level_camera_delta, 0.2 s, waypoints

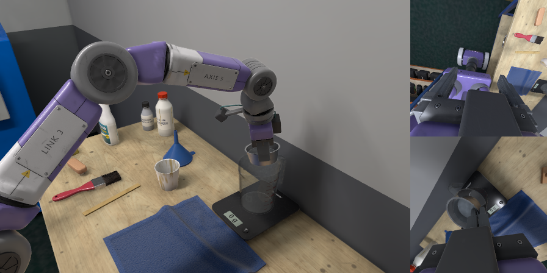R 136 428 641, 18 97 19, -5 20 -98, 7. L -638 204 495, 0 100 0, 83 0 56, 94. Camera 657, -1 50 87, 100 3 0

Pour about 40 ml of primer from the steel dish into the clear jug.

R510500492498501498493 L500500500
